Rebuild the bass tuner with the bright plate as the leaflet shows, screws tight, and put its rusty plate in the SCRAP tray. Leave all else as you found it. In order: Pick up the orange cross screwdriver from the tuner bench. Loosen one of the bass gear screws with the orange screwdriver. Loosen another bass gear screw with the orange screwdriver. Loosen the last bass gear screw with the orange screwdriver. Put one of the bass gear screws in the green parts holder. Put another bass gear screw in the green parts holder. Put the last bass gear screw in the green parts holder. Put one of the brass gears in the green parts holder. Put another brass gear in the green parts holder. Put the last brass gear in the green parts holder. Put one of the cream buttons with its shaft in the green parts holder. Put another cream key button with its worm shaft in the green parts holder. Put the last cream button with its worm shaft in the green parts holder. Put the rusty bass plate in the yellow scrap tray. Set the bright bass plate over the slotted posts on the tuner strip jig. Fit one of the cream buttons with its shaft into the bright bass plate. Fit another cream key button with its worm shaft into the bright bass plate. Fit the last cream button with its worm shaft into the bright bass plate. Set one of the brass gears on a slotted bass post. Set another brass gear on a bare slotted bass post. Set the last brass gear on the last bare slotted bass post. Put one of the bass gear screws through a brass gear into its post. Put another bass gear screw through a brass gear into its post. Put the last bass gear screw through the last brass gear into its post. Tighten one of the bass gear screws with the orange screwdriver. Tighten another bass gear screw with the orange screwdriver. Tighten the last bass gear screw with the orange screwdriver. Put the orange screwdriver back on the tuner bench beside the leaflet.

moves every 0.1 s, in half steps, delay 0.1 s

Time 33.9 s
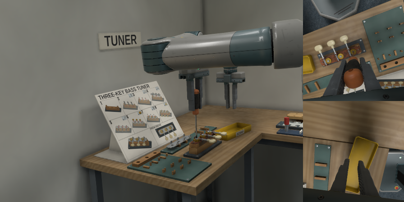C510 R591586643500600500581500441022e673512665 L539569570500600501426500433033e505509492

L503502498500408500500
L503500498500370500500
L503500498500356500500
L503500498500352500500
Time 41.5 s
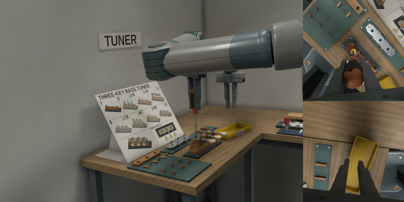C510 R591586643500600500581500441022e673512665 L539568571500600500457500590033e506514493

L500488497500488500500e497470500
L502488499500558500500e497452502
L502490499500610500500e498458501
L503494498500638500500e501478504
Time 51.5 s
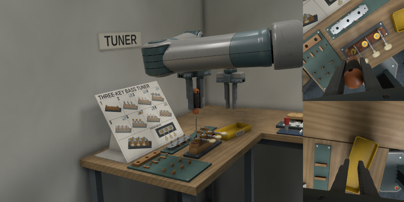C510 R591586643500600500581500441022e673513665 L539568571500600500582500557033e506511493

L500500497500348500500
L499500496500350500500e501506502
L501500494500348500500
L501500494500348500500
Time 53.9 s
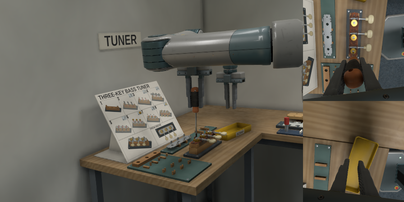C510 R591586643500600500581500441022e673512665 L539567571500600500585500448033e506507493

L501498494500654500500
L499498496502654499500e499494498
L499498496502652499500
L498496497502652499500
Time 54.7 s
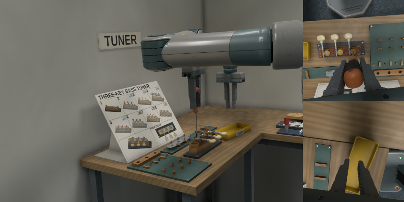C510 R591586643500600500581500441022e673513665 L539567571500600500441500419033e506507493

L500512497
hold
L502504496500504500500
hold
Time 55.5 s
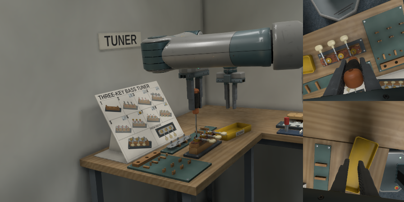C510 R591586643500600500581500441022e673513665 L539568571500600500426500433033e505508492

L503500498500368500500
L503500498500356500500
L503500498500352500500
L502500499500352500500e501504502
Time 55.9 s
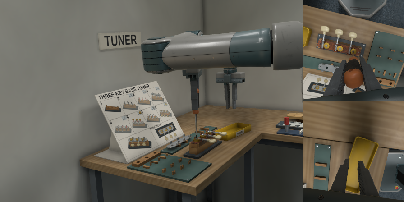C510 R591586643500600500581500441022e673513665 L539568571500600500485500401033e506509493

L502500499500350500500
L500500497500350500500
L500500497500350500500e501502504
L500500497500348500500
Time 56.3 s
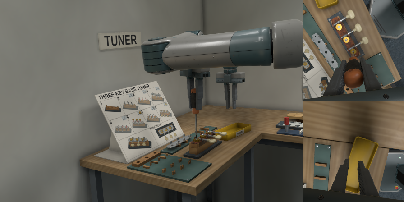C510 R591586643500600500581500441022e673512665 L539568571500600500563500422033e506509493

L500500497500346500500
L502500499500344500500
L500500497500344500500
L500500497500344500500
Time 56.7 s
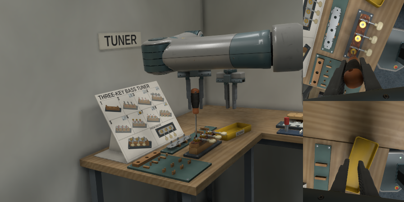C510 R591586643500600500581500441022e673514665 L539568571500600500600500496033e506509493

L500500497500346500500
L500500497500346500500e501502502
L500500497500346500500
L500500497500348500500
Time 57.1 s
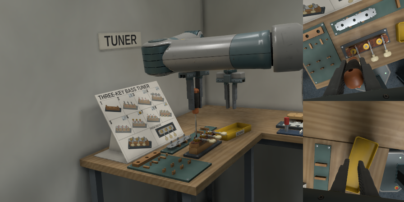C510 R591586643500600500581500441022e673514665 L539568571500600500568500573033e506510493

L502500496500348500500
L501500494500348500500
L501500494500348500500e500504500
L501500494500350500500
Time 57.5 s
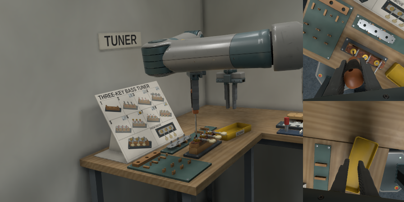C510 R591586643500600500581500441022e673513665 L539568571500600500490500599033e506511493

L502498496500372500500
L502492496500416500500
L502488496500480500500
L500488497499552498500
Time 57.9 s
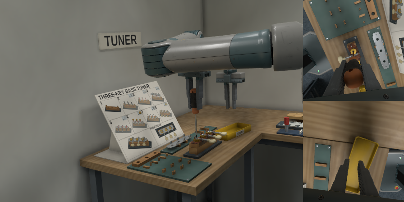C510 R591586643500600500581500441022e673513665 L539568571500600500431500573033e506511493

L502490499499606498500
L502494499500636500500
L503496498500648500500
L502498496500650500500e500494500
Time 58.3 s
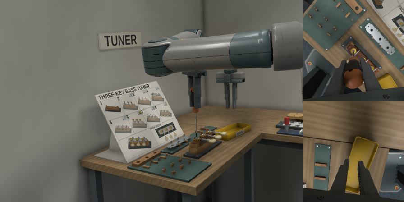C510 R591586643500600500581500441022e673513665 L539567571500600499479501598033e506510494

L502498496500652500500
L502498496500652500500
L502498496500652500500
L502498496500652500500
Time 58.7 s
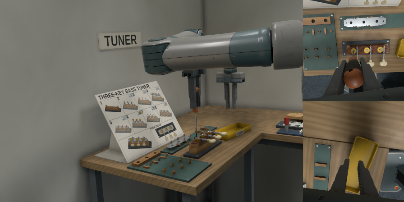C510 R591586643500600500581500441022e673512665 L539567571500600499559501581033e506509494

L502498499500652500500
L500498497500652500500
L502498496500652500500
L502498496500652500500e499494498
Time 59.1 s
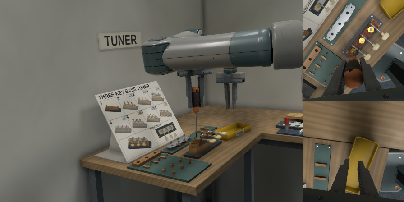C510 R591586643500600500581500441022e673512665 L539567571500600500600500509033e506509494

L502496496500652500500
L500496497500652500500
L500496497500652500500
L499498496500652500500
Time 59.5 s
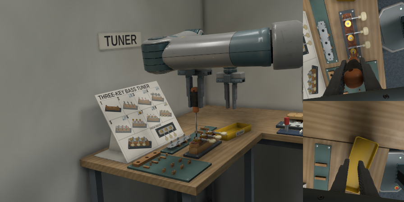C510 R591586643500600500581500441022e673513665 L540567571500600500572500431033e506509493

L499498496500652500500
L499498496502652499500
L500498497502654499500e499494498
L500498497502646499500
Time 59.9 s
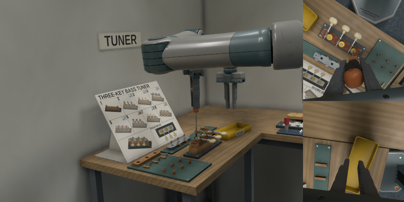C510 R591586643500600500581500441022e673513665 L539567571500600500496500400033e506509493

L500498497501634502500
L500500497501604502500
L500506497500566500500
L500510497
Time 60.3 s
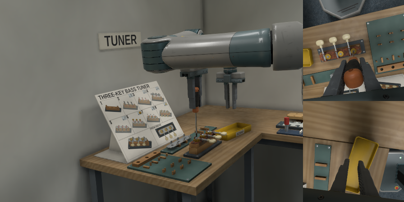C510 R591586643500600500581500441022e673513665 L539567571500600500432500427033e506508493

L500508497
hold
hold
L502500496500454500500
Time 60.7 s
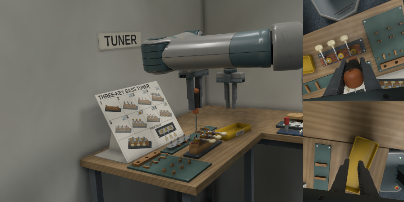C510 R591586643500600500581500441022e673513665 L539568571500600500426500433033e506509493

L502500496500408500500
L502500496502370499500
L502500496500356500500
L503500498500352500500
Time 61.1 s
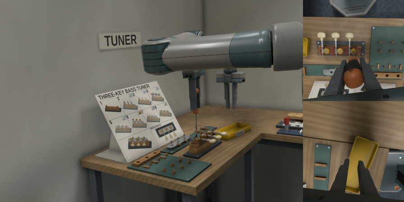C510 R591586643500600500581500441022e673513665 L539568571500600500465500406033e506509493

L503500498500350500500e502504503
Re496496501 L502500499500350500500
L502500499500352500500e501502502
Re496506501 L500500497500352500500
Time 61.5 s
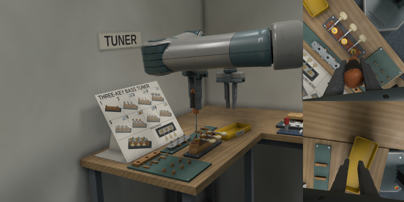C510 R591586643500600500581500441022e673512665 L539568571500600500546500411033e506510493

L502500499500350500500
L502500499500346500500e501504502
Re497506500 L502500499500344500500
L500500497500344500500
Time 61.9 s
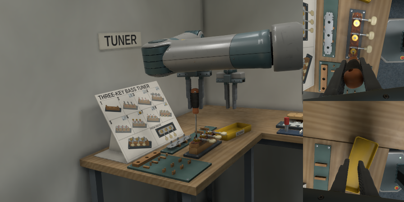C510 R591586643500600500581500441022e673513665 L539568571500600500597500475033e506511494

L500500497500346500500
L500500497500346500500e500504500
L500500497500346500500
L500500497500346500500
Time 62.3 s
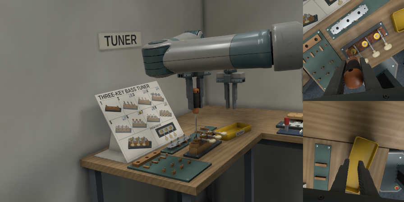C510 R591586643500600500581500441022e673513665 L539568571500600500582500557033e506511494

L499500496500348500500
L501500494500348500500
L501500494500348500500
L501500494500348500500e501506502
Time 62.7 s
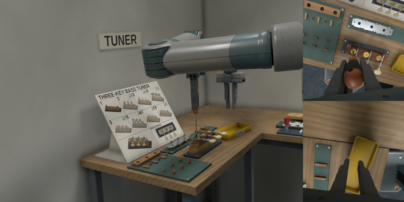C510 R591586643500600500581500441022e673514665 L539568571500600500511500599033e506512494

L502500496500350500500
L502498496500372500500
L502492496500416500500
L502488496500480500500e498474497
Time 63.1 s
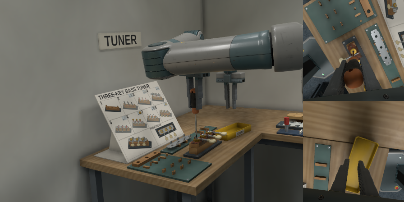C510 R591586643500600500581500441022e673514665 L539568571500600500437500578033e506513494

L500488497502550499500e498458501
L500490497499604498500
L500496497500634500500
L502496499500646500500
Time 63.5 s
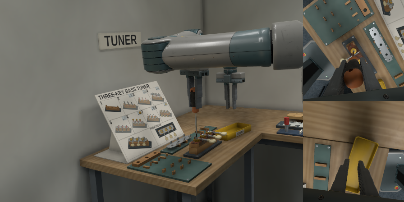C510 R591586643500600500581500441022e673513665 L539567571500600499459501591033e506508493

L502496499500650500500
L502496496500648500500
L502498496500636500500e501494504
Re496498501 L502500496500616500500
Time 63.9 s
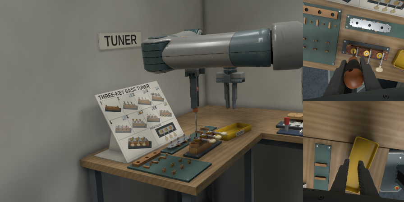C510 R591586643500600500581500441022e673514665 L539566571500600499539500592033e506508494

L502506496500576500500
L500508497500540500500
L502510496
hold
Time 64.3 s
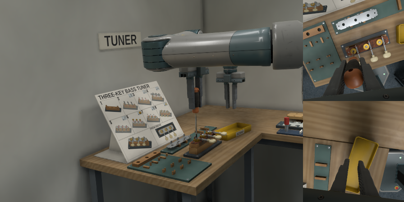C510 R591586643500600500581500441022e673513665 L539568571500600499573500568033e506507493

hold
L500502497500492500500
L500500497500454500500
L500500497500412500500
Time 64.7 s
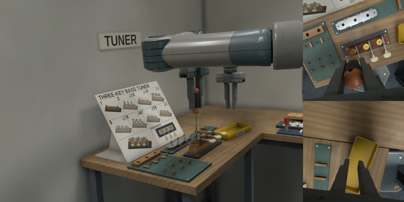C510 R591586643500600500581500441022e673513665 L539568571500600500573501569033e506507493

L500500497500376500500
L500500497500360500500
L500500497500354500500
L499500496500354500500
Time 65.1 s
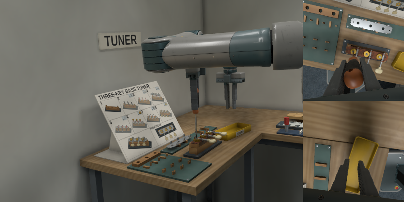C510 R591586643500600500581500441022e673513665 L539568571500600499516501599033e506508493

L499500496502354499500
L499500496502362499500
L502500496500398500500
L502500496500442500500
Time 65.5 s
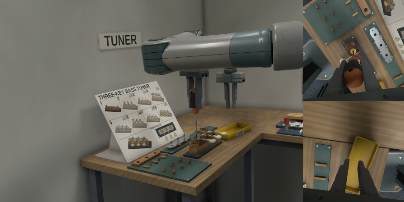C510 R591586643500600500581500441022e673513665 L539568571500600500442500581033e506509493

hold
hold
hold
hold
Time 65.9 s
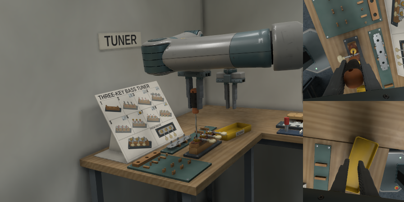C510 R591586643500600500581500441022e673513665 L539568571500600500429500570033e506510493

L500494497
L500488497500506500500
L500488497500546500500
L500490497500592500500e502488506
Re496498501 L502494496500628500500
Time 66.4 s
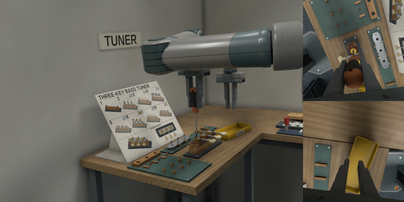C510 R591586643500600500581500441022e673513665 L539567571500600500438500578033e506509493

L502496499500644500500
L503496498500648500500
L502498496500650500500
L502498496500640500500
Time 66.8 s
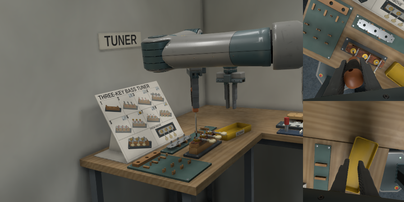C510 R591586643500600500581500441022e673513665 L539567571500600500511500599033e506507493

L500498497500626500500
L500502497500592500500
L500508497500554500500
L502510496
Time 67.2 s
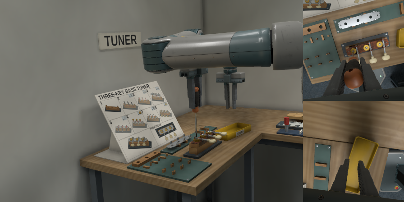C510 R591586643500600500581500441022e673513665 L539567571500600499570500572033e506508493

hold
hold
hold
hold
L500490497500508500500
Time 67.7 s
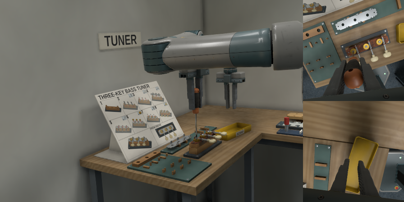C510 R591586643500600500581500441022e673513665 L539568571500600500574500567033e506509493

L502480496500518500500
L504474499500534500500
L507474503500552500500
L509482506500580500500
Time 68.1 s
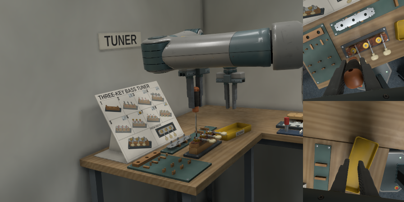C510 R591586643500600500581500441022e673513665 L539566571500600499579500561033e506508494

L508488509500604500500
L508492509500620500500e506492515
L508494509500628500500
L508494509500632500500
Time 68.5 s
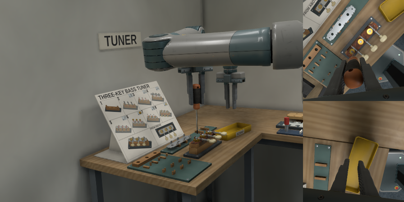C510 R591586643500600500581500441022e673513665 L541564573500600499599500514033e507507496

L510494510500634500500
L510494510501634502500
L510494510503634500500
L510494510502636499500
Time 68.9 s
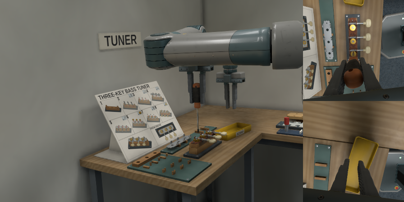C510 R591586643500600500581500441022e673513665 L542563575500600499583500444033e508506498

L510494510500636500500e506496513
L510494510500634500500e506496515
L510494510501634502500e506494513
L510494510500634500500e506498513
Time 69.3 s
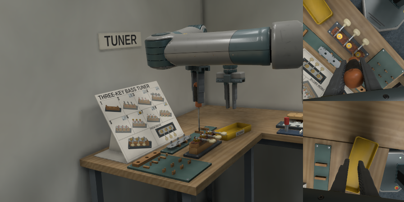C510 R591586643500600500581500441022e673513665 L543563577500600500522500402033e509506500

L510492510500634500500e508498514
L510492510500634500500e508500514
L511494509502634499500e508502511
L510494508502636499500e508502514
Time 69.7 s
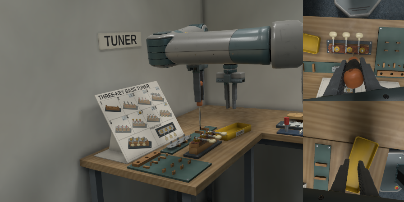C510 R591586643500600500581500441022e673513665 L545562579500600500450500414033e510505502

L510494508502634499500e509500516
L508494509500626500500
L508494509500614500500
L507494507500594500500
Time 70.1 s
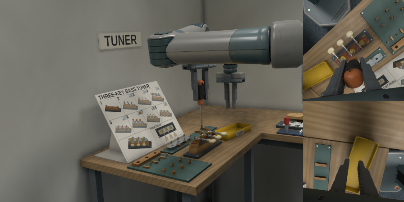C510 R591586643500600500581500441022e673513665 L546561581501600500404501471033e511505504

L505496504500572500500
L503496500500544500500
hold
hold
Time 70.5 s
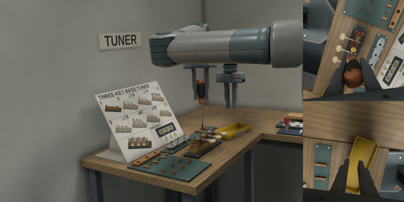C510 R591586643500600500581500441022e673513665 L547561582501600500401501516033e512505505

L502498496
hold
hold
L500502497503484500500
L500504497503462500500
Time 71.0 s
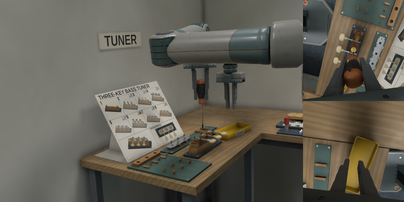C510 R591586643500600500581500441022e673513665 L547561582501600500402501519033e512505505

L501510494501434502500
L501514494500412500500
L501518494500394500500e500508500
L502518496500388500500
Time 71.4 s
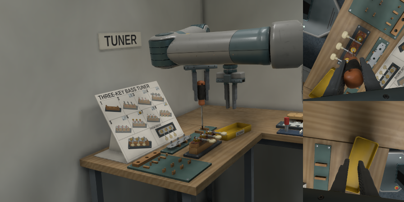C510 R591586643500600500581500441022e673513665 L547563582500600500401500490033e511506505

L502516496501396502500
L502514496501414502500
L502514496500442500500
L502514496500466500500
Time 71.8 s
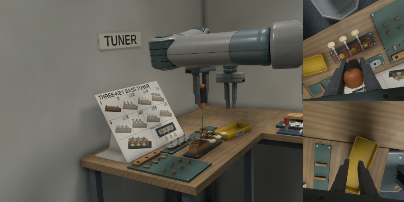C510 R591586643500600500581500441022e673513665 L547566582500600501423500437033e511508505

L500514497500484500500
L500514497500486500500
L500510497500450500500
L502504496500408500500
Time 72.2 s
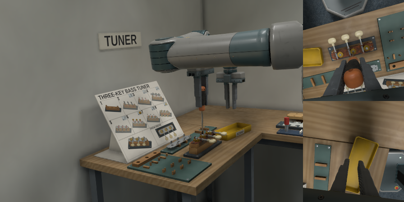C510 R591586643500600500581500441022e673513665 L547568582500600500434500425033e511509505

L502502496500372500500
L502502496500356500500e502506503
L502502496500350500500
L503502498500348500500
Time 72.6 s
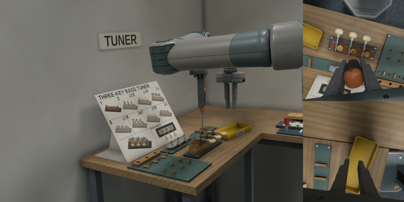C510 R591586643500600500581500441022e673513665 L547569582499600500486500401033e512511505

L503502498500348500500
L502502499500350500500
L500502497500350500500e502506503
L500500497499350498500
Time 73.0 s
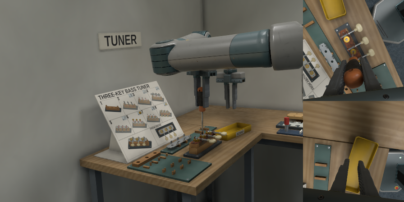C510 R591586643500600500581500441022e673513665 L547569582499600500565501424033e512512505

L500500497500348500500
L500500497499348498500
L500500497500348500500
L500500497500350500500
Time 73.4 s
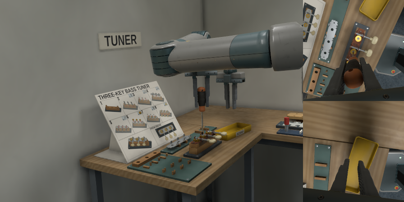C510 R591586643500600500581500441022e673513665 L547569582500600500600500498033e512513506

L500500497500350500500e502506503
L500500497500350500500
L500500497500348500500
L500500497500348500500
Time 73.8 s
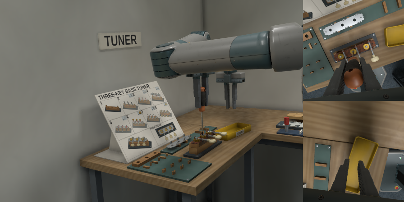C510 R591586643500600500581500441022e673513665 L547569582500600500568500573033e512514506

L500500497500348500500
L499500496500350500500
L501500494502350499500
L501500494502358499500e500512497
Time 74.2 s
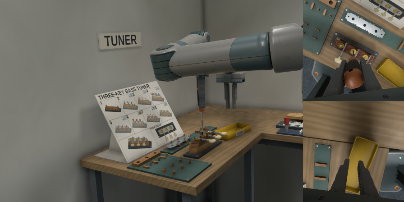C510 R591586643500600500581500441022e673513665 L547569582500600500490500600033e512516506

L502494496500396500500e499496498
L502488496500448500500e496472498
L502488499500524500500e493436497
L502488499500586500500e494432499
